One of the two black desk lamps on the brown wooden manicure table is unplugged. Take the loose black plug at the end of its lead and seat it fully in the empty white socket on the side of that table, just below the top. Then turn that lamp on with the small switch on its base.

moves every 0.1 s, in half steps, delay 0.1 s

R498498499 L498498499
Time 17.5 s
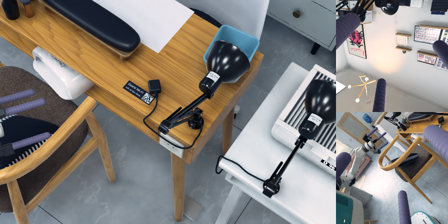C563 R535767295448507585585498553116e534798157 L441785395589515543455525586116e301800323

L507502504508500506500
L522510513518502516497
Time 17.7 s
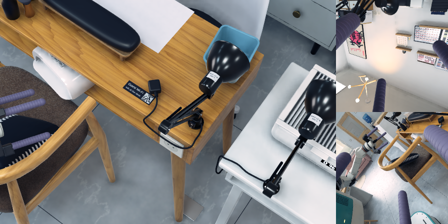C563 R535767295447507585585498553116e534798157 L441785395589515543455524586116e301800322

L534516523527504527500
L542520529534506533500
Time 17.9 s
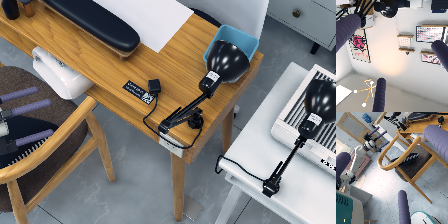C563 R535767295448507585585498553116e534798157 L444786398588518543454513588113e301797327

L539520528534506531500
R500498498 L529514518524506523500
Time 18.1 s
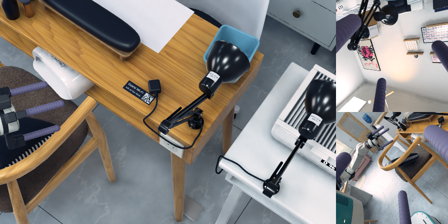C563 R535767296448507585585498553116e534798157 L449789401587524544456495590113e303790336

L519508510516504517500
L514506509513502513500
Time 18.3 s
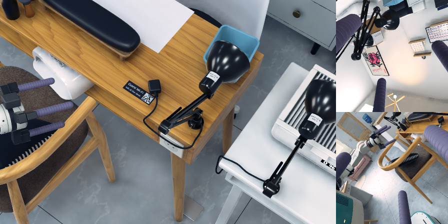C563 R535767296448507585585498553116e534798157 L452790403586527544459485590113e304783342

L514506509513502513500
L515506511513504513500
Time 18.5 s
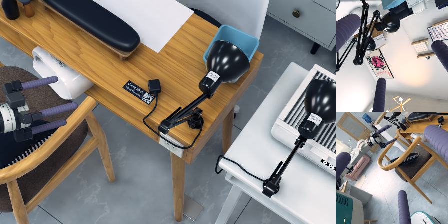C563 R535767295448507585585498553116e534798157 L454791404585529545460478589113e306777346

L513506511513504513496
L513508511513504513500e526386533
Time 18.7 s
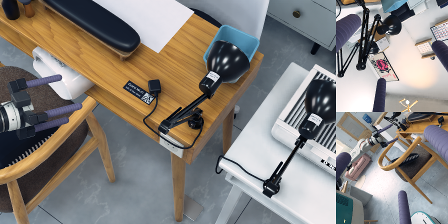C563 R535767296448507585585498553116e534798157 L456792406584531545463471588113e307770350

L515508511513504513500e532394530
L518510508512506516500e537418528
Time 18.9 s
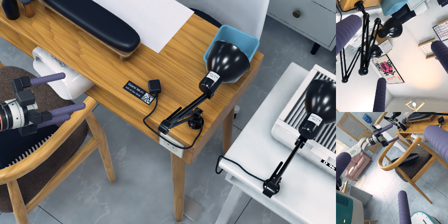C563 R535767296448507585585498553116e534798157 L457793407583533545466465587109e310758353

L519506510514506515500e539440526
L517506510514506515500e536452522
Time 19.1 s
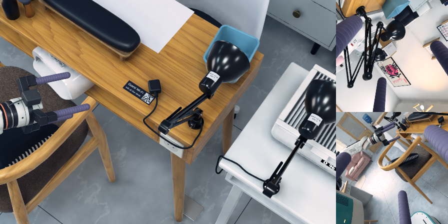C563 R535767296448507585585498553116e534798157 L459795408582536545470459586109e314749356

L520510514517508519500e543458525
L535518525527512529500e564448536
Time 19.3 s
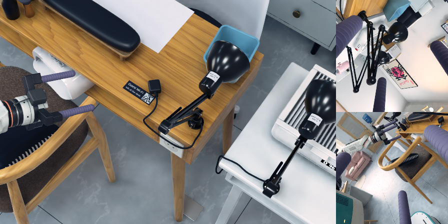C563 R535767296448507585585498553116e534798157 L462796410580539545475452584109e318743359

L547524532536516539496e586438544
L553526535537520543500e598438541
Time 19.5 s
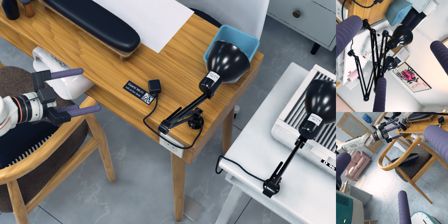C563 R535767295448507585585498553116e534798157 L466798413578543546487440579109e324738362

L553524533535522543495e602442534
L551524533535526543500e602446525
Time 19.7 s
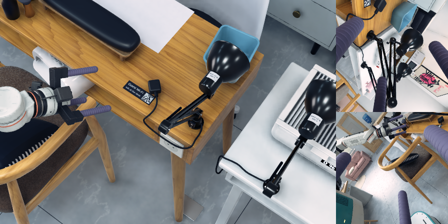C563 R536767296448507585585498553116e534798157 L472801417574549546504429570104e335731367

L549524534535526543500e607448518
L549524536532526542500e612450513
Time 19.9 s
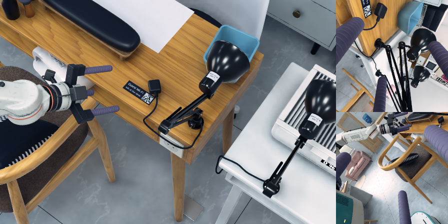C563 R536767296448507585585498553116e534798157 L478804421570555546523423559104e346725370

L549524534530528542496e616452504
L547524532528530541500e616458495
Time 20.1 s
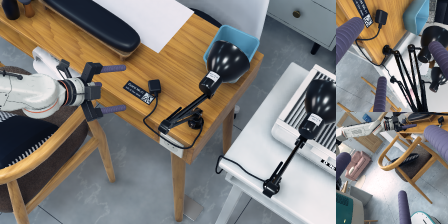C563 R535767295448507585585498553116e533798157 L484807425565561545541421546100e358720372

L544522531525528537500e617464489
L535514525519524530500e599472485
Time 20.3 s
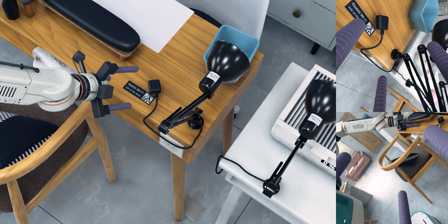C563 R536767296448507585585498553116e533798157 L489810429561566545557425533100e371715371

L525510519516520523500e580480483
L521508518513516520500e569488486
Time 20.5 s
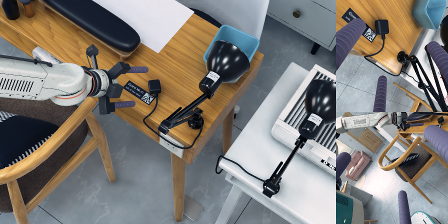C563 R536767295448507585585498553116e533798157 L493812432557569544568430522100e382712370

L521510518513516520496e558500493
L520512516513516520500e547512499
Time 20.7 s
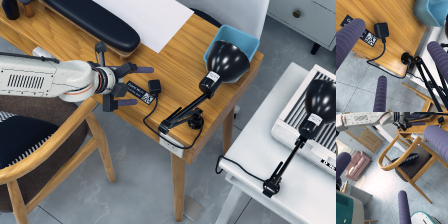C563 R536767295448507585585498553116e533798157 L496813434555571544574434515100e389710368

L520512516511516520500e535522508
L522510515511518520500e522532515
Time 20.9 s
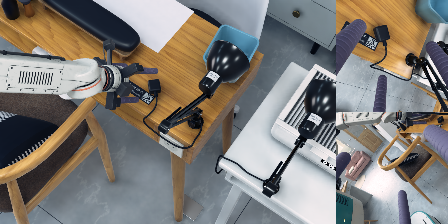C563 R536767295448507585585498553116e533798157 L499815436552573544579440507096e394711368

L520512514510518518500e513542522
L518520516511520522500e516548523
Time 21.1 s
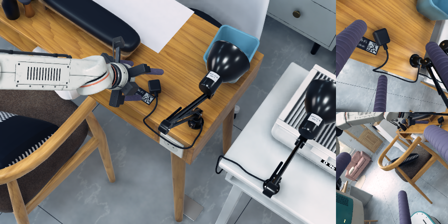C563 R536767295448507585585498553116e533798157 L501816437549576543584446499096e396714369

L519532518514526525500e526554523
L521542518515530529500e534562521
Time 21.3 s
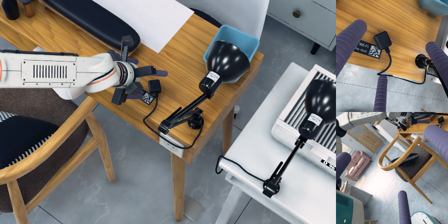C563 R536767295448507585585498553116e533798157 L504819439546578542588454490096e398719372

L516542517512526526500e535558517
L509536514509522521500
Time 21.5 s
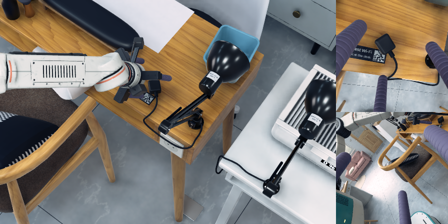C563 R536767295448507585585498553116e533798157 L506824441542581541591465478096e401725374

L504522507507514513500
L498506500
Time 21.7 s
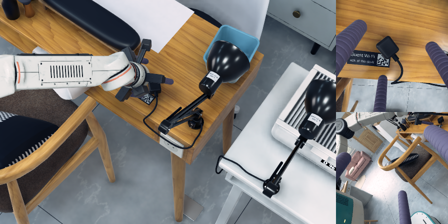C563 R536767296448507585585498553116e533798157 L507828443539583541591472470096e404730375

hold
L498498499500500500500
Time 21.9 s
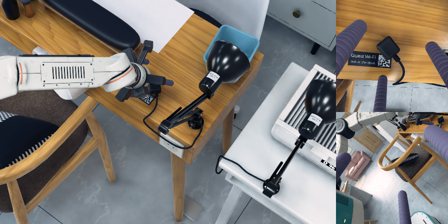C563 R536767295448507585585498553116e533798157 L507829443538583541591473469096e405731375

hold
hold
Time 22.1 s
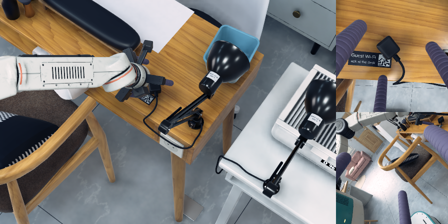C563 R536767295448507585585498553116e533798157 L507829443538583541591473469096e405731375

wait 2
L496496499
L494494499
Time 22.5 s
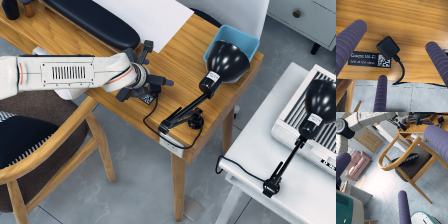C563 R536767295448507585585498553116e533798157 L507829443538583541591473469096e405731375

hold
hold
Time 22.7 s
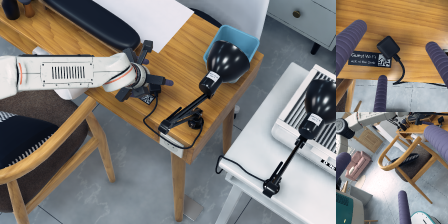C563 R536767295448507585585498553116e533798157 L507828443538583541591473469096e405731375

hold
L509524514
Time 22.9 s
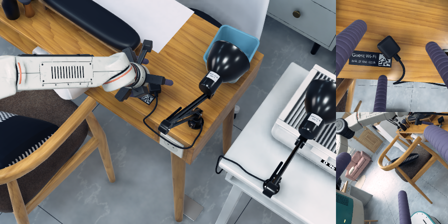C563 R536767295448507585585498553116e533798157 L507828443538583541591473469096e405730375

L520548526501500498496
L522552526
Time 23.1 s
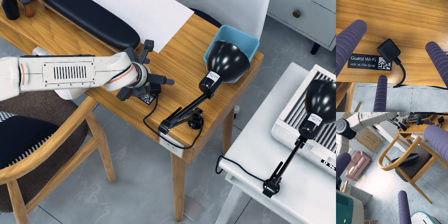C563 R535767295448507585585498553116e533798157 L508832445538583541591473469096e406733375

L517536519500500500489
L509520510
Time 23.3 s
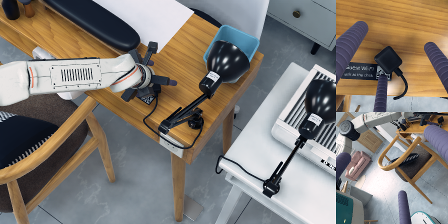C563 R536767296448507585585498553116e533798157 L511837448539583541591473469087e410739376

L503512505502500500460
L501506504501500498460
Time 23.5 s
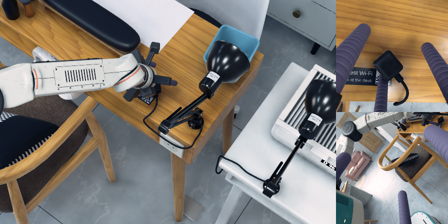C563 R536767295448507585585498553116e533798157 L512839449538583541591473469079e412743376

L500502502500500498460
L498502500500500500490
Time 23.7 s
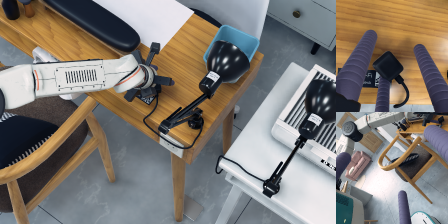C563 R536767295448507585585498553116e533798157 L512840449539582541591473469062e412744376

L498502499500500500490
L498502499500500500490
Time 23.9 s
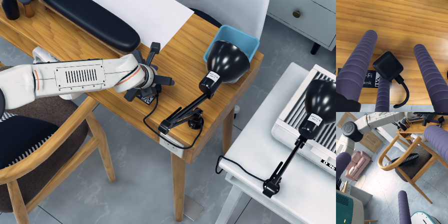C563 R536767295448507585585498553116e533798157 L512840449538583541591473469062e412744376

L498498499502500500500
L495478495509508494500
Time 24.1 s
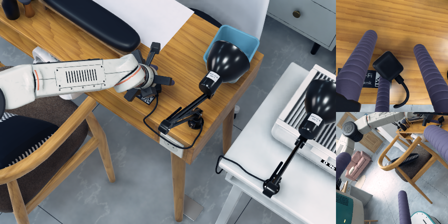C563 R536767295448507585585498553116e533798157 L512840449538583541591473469062e412744376

L493456489514516491500
L493456487514516491500
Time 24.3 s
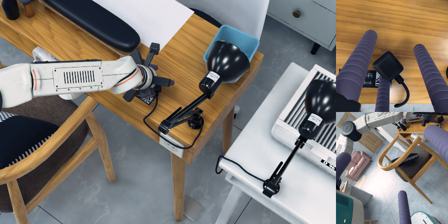C563 R536767296447507585585498553116e533798157 L512837449542580543589472464062e411742376

L494472483513512493500
L494484483511510495500e502468489
